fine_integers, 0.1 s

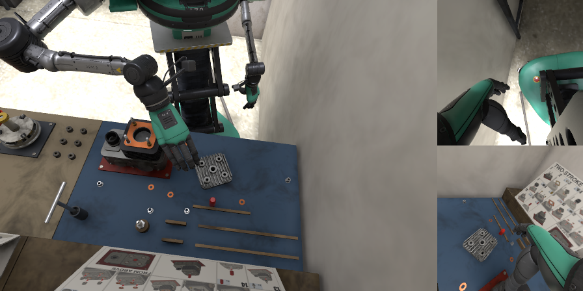R 457 -104 956, -5 11 -99, 96 28 -2, 96, tips 15 -25 116, 21 116 118, 4 117 119, -13 117 116, -28 114 95. L 73 212 636, -59 -27 -76, -63 -43 65, 96, tips 15 12 123, 21 -106 124, 4 -106 125, -13 -107 122, -28 -104 102. Base. Camera 779 -118 1522, -46 16 -87, 23 97 6
45705,-10355,95570,-18279,-24220,-888,9600,1519,-2470,11577,2069,11586,11810,410,11680,11924,-1262,11742,11572,-2797,11404,9510,7348,21228,63574,22028,-12159,-5605,9600,1507,1202,12308,2111,-10569,12422,396,-10622,12529,-1255,-10689,12155,-2812,-10441,10220,0,0,0

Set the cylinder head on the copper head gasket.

47555,-5120,92282,-19677,-23915,-477,9600,1520,-2093,11768,2070,11414,11875,409,11651,11950,-1262,11737,11579,-2779,11393,9537,7336,21244,63565,22020,-12154,-5599,9600,1507,1198,12309,2112,-10566,12424,396,-10619,12530,-1256,-10691,12154,-2813,-10440,10221,-4,4,0
